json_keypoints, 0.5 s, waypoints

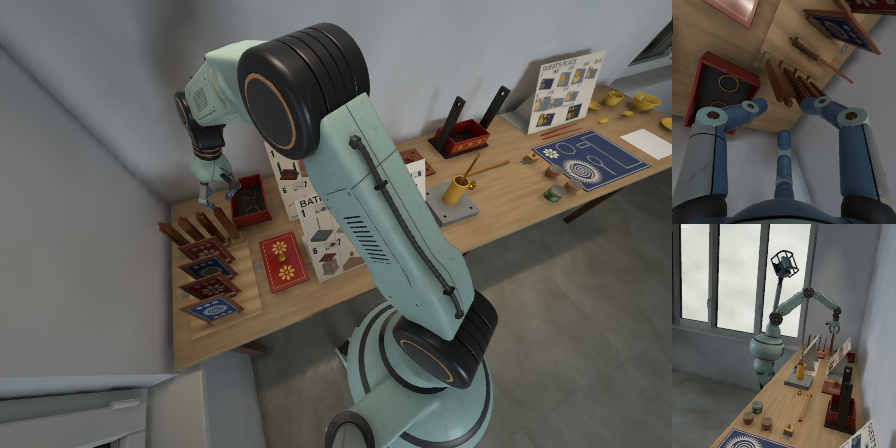R 563 242 1041, 5 29 -96, 17 94 29, 44, tips 0 -30 146, 26 15 146, -26 15 146. Base. Head -32 57. Camera 29 173 1550, 46 -29 -84, -53 -85 0
{"arm": {"points": [557.5, 206.9, 1156.0, 558.1, 211.7, 1031.9, 568.7, 271.7, 1050.7], "thumb": [0.0, -30.0, 146.4], "index": [25.6, 15.2, 146.3], "middle": [-25.7, 15.1, 146.4]}, "base": [0.0, 0.0, 0.000], "head": [-0.559, 1.000]}

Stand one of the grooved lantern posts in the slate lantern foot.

{"arm": {"points": [557.0, 219.9, 1100.4, 558.2, 226.4, 976.4, 569.3, 286.1, 996.1], "thumb": [0.0, -30.4, 146.9], "index": [25.5, 15.2, 146.8], "middle": [-26.0, 15.3, 146.5]}, "base": [0.1, 0.0, 0.000], "head": [-0.557, 0.999]}
